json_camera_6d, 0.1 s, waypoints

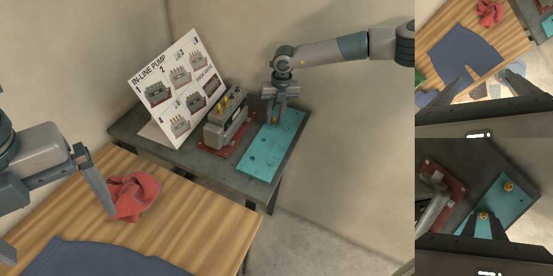R 257 -72 1044, 5 69 72, 100 -3 -4, 33. L -209 131 385, 5 69 72, 87 -39 31, 128. Base. Camera 752, -5 -69 -72
{"right": {"position": [0.257, -0.072, 1.044], "rotation": [0.008, -0.721, 0.693, 0.999, -0.028, -0.041], "gripper": 0.033}, "left": {"position": [-0.209, 0.131, 0.385], "rotation": [-0.497, -0.610, 0.618, 0.866, -0.391, 0.311], "gripper": 0.128}, "base": [0.000, 0.000, 0.000]}

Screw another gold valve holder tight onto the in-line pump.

{"right": {"position": [0.257, -0.072, 1.044], "rotation": [0.008, -0.721, 0.693, 0.999, -0.028, -0.041], "gripper": 0.000}, "left": {"position": [-0.209, 0.131, 0.385], "rotation": [-0.497, -0.611, 0.617, 0.866, -0.390, 0.312], "gripper": 0.128}, "base": [0.000, 0.000, 0.000]}
